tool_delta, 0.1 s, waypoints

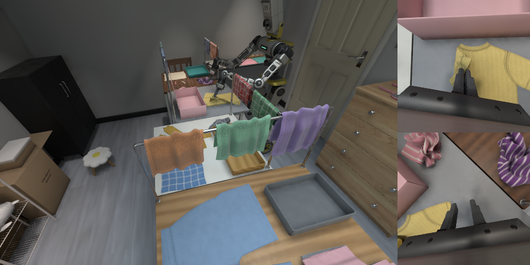R 71 681 1681, -38 91 14, 34 0 94, 30. L 105 713 1387, -44 89 -14, -1 15 99, 4. Base. Camera 1583, -4 64 77, 100 6 0

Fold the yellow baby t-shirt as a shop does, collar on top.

R499500500 L500520508498505515500 B500500500
